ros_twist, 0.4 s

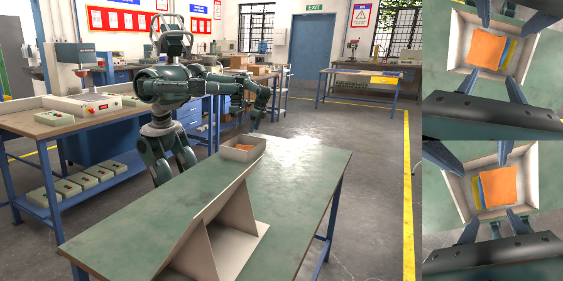R 435 78 153, 9 0 -100, -1 -100 0, 60. L 536 75 153, -20 0 -98, 1 100 -1, 60. Base. Camera 1139 -1336 621, -50 80 -33, 85 53 1

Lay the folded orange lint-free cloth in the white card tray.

right_twist: {linear: {x: -0.048, y: -0.080, z: 0.053}, angular: {x: 0.00, y: 0.03, z: -0.06}}
right_gripper: {position: 0.088}
left_twist: {linear: {x: -0.015, y: 0.070, z: 0.055}, angular: {x: 0.01, y: -0.06, z: 0.07}}
left_gripper: {position: 0.088}
cmd_vel: {linear: {x: 0.000, y: 0.000}, angular: {z: 0.000}}
